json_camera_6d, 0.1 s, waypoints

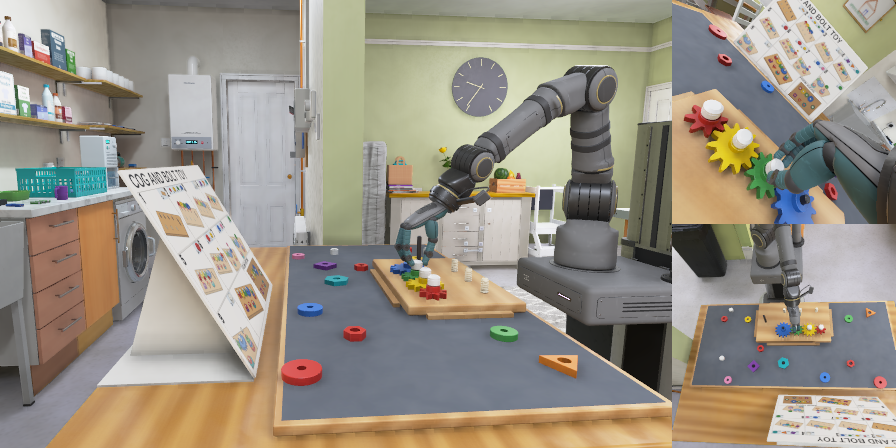R 158 69 867, -1 99 10, -100 -1 -9, 14, tips 12 26 105, 17 52 106, 3 53 105. Base. Camera 265, 1 -99 -14
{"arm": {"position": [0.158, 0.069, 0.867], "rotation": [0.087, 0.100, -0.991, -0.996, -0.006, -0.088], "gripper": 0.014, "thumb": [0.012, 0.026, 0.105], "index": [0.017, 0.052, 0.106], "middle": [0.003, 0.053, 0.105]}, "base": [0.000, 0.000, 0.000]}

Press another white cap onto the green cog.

{"arm": {"position": [0.158, 0.078, 0.869], "rotation": [0.091, 0.107, -0.990, -0.996, -0.003, -0.092], "gripper": 0.000, "thumb": [0.016, 0.048, 0.096], "index": [0.017, 0.035, 0.099], "middle": [0.004, 0.047, 0.103]}, "base": [0.000, 0.000, 0.000]}
